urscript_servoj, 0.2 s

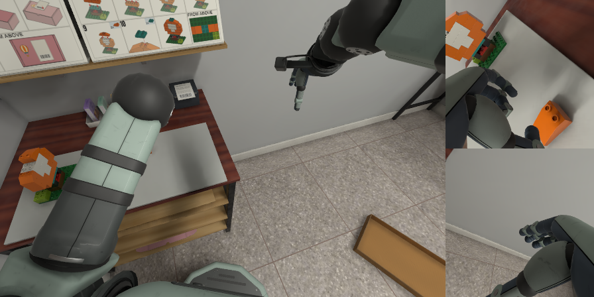R joints 154 14 41 96 47 -22 -11, 550 -117 1104, 0 0 -100, 100 0 0, 81, tips 13 -10 103, 18 89 104, 3 90 105, -11 90 102. L joints 115 -12 -28 77 7 -57 106, 525 373 858, -1 0 -100, 47 -88 0, 28, tips 12 -11 91, 13 -68 91, 6 -36 62, -9 -34 56. Torso joints 672. Base. Camera 130 10 1398, 60 8 -79, 14 -99 0
servoj([2.6831, 0.2449, 0.7237, 1.6706, 0.8123, -0.3822, -0.1925]) # right
rq_move(0) # right
set_thumb([0.013, -0.010, 0.103]) # right
set_index([0.018, 0.089, 0.104]) # right
set_middle([0.003, 0.090, 0.105]) # right
set_ring([-0.011, 0.090, 0.102]) # right
servoj([2.0083, -0.2049, -0.4892, 1.3417, 0.1202, -0.9944, 1.8535]) # left
rq_move(165) # left
set_thumb([0.012, -0.011, 0.091]) # left
set_index([0.013, -0.068, 0.091]) # left
set_middle([0.006, -0.036, 0.062]) # left
set_ring([-0.009, -0.034, 0.056]) # left
set_torso([0.672])
set_base([0.000, 0.000, 0.0000])

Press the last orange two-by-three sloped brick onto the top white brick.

servoj([2.6842, 0.2453, 0.7243, 1.6723, 0.8127, -0.3819, -0.1917]) # right
servoj([1.9932, -0.2096, -0.4754, 1.3181, 0.1267, -1.0065, 1.8666]) # left
rq_move(164) # left
set_middle([0.006, -0.037, 0.062]) # left
set_base([0.000, 0.000, -0.0002])
